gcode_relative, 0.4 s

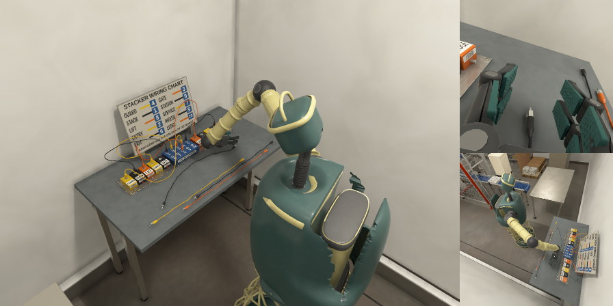R 729 -630 936, -14 -92 -36, -99 15 0, 60. Base. Camera -202 829 2212, 42 -65 -63, -83 -55 1

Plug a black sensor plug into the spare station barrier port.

G91 G1 X-2.0 Y0.6 Z-5.0 A-0.1 B0.1 C1.1 S22.1
